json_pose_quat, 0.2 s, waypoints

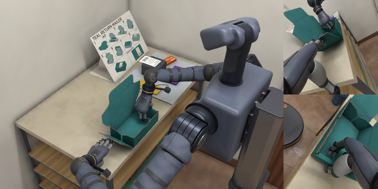R 470 -97 841, 3 -27 -96, -9 96 -27, 29, tips 15 24 124, 23 67 124, 6 69 125, -10 40 66, -22 39 59. L 425 264 857, 9 -32 -94, -25 91 -33, 96, tips 15 36 106, 21 -129 107, 4 -130 108, -12 -130 105, -30 -124 85. Base. Camera -254 873 1980, 48 -61 -64, -78 -62 0
{"right": {"position": [0.470, -0.097, 0.841], "rotation": [0.011, -0.049, 0.989, -0.138], "gripper": 0.029, "thumb": [0.015, 0.024, 0.124], "index": [0.023, 0.067, 0.124], "middle": [0.006, 0.069, 0.125], "ring": [-0.010, 0.040, 0.066], "little": [-0.022, 0.039, 0.059]}, "left": {"position": [0.425, 0.264, 0.857], "rotation": [0.026, -0.133, 0.977, -0.167], "gripper": 0.096, "thumb": [0.015, 0.036, 0.106], "index": [0.021, -0.129, 0.107], "middle": [0.004, -0.130, 0.108], "ring": [-0.012, -0.130, 0.105], "little": [-0.030, -0.124, 0.085]}, "base": [0.000, 0.000, 0.000]}

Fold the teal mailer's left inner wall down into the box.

{"right": {"position": [0.471, -0.099, 0.832], "rotation": [0.008, -0.049, 0.988, -0.145], "gripper": 0.037, "thumb": [0.015, 0.026, 0.124], "index": [0.024, 0.082, 0.127], "middle": [0.007, 0.074, 0.127], "ring": [-0.010, 0.041, 0.065], "little": [-0.022, 0.039, 0.060]}, "left": {"position": [0.433, 0.202, 0.877], "rotation": [0.036, -0.130, 0.949, -0.284], "ring": [-0.012, -0.131, 0.105], "little": [-0.030, -0.125, 0.084]}}
